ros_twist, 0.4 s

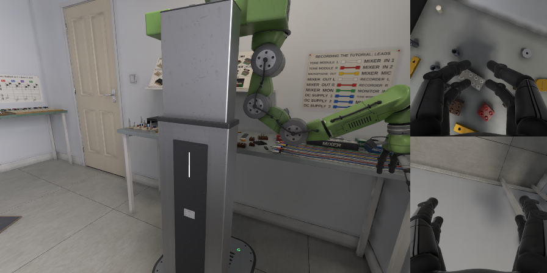R 63 -649 841, -1 -20 -98, 98 21 -5, 126, tips 18 -74 147, 18 74 147, -18 74 147, -18 -74 147. L 617 420 874, 48 18 -86, 35 -94 0, 24, tips 18 20 147, 18 -20 147, -18 -21 147, -18 20 146. Base. Camera -720 -316 1107, 88 41 -24, 43 -90 2

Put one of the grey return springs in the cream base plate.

right_twist: {linear: {x: 0.000, y: 0.001, z: 0.001}, angular: {x: 0.00, y: 0.00, z: 0.00}}
right_gripper: {position: 0.126}
right_thumb: {thumb_x: 0.000, thumb_y: 0.000, thumb_z: 0.000}
right_index: {index_x: 0.000, index_y: 0.000, index_z: 0.000}
right_middle: {middle_x: 0.000, middle_y: 0.000, middle_z: 0.000}
right_ring: {ring_x: 0.000, ring_y: 0.000, ring_z: 0.000}
left_twist: {linear: {x: -0.014, y: 0.212, z: -0.017}, angular: {x: -0.03, y: 0.02, z: 0.27}}
left_gripper: {position: 0.024}
left_thumb: {thumb_x: 0.000, thumb_y: 0.000, thumb_z: 0.000}
left_index: {index_x: 0.000, index_y: 0.000, index_z: 0.000}
left_middle: {middle_x: 0.000, middle_y: 0.000, middle_z: 0.000}
left_ring: {ring_x: 0.000, ring_y: 0.000, ring_z: 0.000}
cmd_vel: {linear: {x: 0.000, y: 0.000}, angular: {z: 0.000}}
